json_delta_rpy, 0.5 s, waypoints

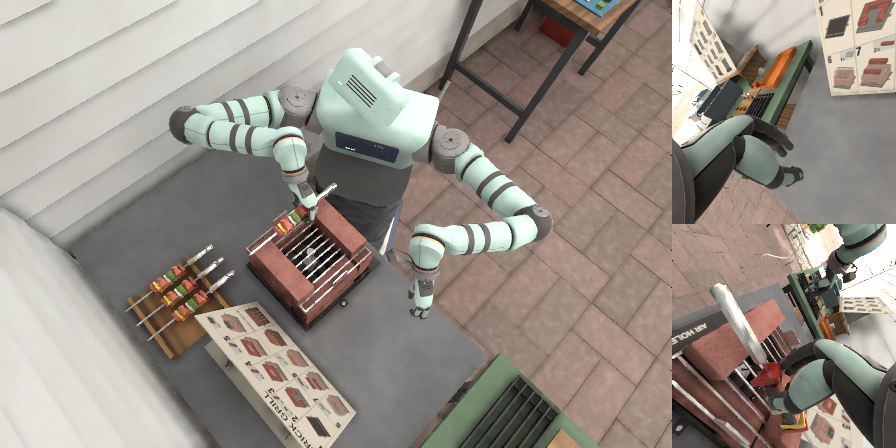R 417 -108 250, 18 -21 -96, 52 85 -9, 24, tips 13 21 104, 20 57 105, 6 58 105. L 560 235 220, -2 -6 -100, -88 -48 5, 24, tips 12 -21 105, 20 -57 105, 5 -58 105. Base. Camera 905 70 1295, -42 -7 -91, -28 96 6

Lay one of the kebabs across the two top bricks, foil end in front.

{"right": {"position": {"x": -1.1, "y": -1.9, "z": -34.7}, "rotation": {"roll": 0.1, "pitch": 0.0, "yaw": 0.0}, "grip": 0.12, "thumb": {"thumb_x": 0.6, "thumb_y": 7.5, "thumb_z": -1.4}, "index": {"index_x": 0.1, "index_y": -4.0, "index_z": -0.4}, "middle": {"middle_x": -0.2, "middle_y": -2.9, "middle_z": -0.9}}, "left": {"position": {"x": 0.1, "y": -0.5, "z": -0.2}, "rotation": {"roll": 0.1, "pitch": 0.3, "yaw": 0.0}, "thumb": {"thumb_x": 0.1, "thumb_y": -0.3, "thumb_z": -0.6}, "index": {"index_x": -0.8, "index_y": 0.2, "index_z": 0.3}, "middle": {"middle_x": 0.0, "middle_y": 0.4, "middle_z": 0.0}}, "base": {"forward": -0.4, "left": 0.0, "turn_left": 0.0}}
